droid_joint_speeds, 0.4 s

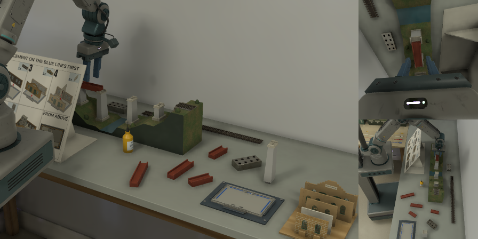R joints 10 34 3 100 8 46 91, 581 -41 167, 2 13 -99, -97 24 1, 40. Torso joints 583. Camera -1038 -855 788, 88 27 -40, 30 -95 2

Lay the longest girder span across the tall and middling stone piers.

[0.21, -0.29, -0.20, 0.31, 0.07, -0.01, 0.08, 0.63, 0.000]
